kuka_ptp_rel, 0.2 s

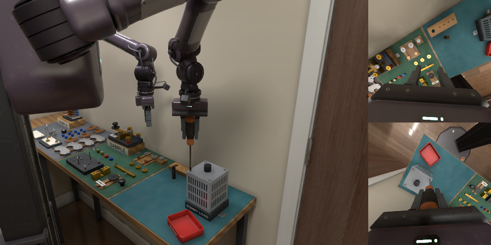R joints 110 -2 -124 100 -53 14 -55, 397 40 294, 0 0 -100, -91 41 0, 29. L joints 97 84 -122 125 -68 -14 -57, 316 341 247, 0 0 -100, -9 -100 0, 44. Torso joints 942. Base. Camera 116 -721 647, 30 88 -36, 94 -33 -1

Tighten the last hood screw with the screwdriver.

R: PTP_REL {A1 -3.48, A2 2.02, A3 3.70, A4 -0.43, A5 -4.68, A6 -2.72, A7 21.24}
R: GRIP(0.3)
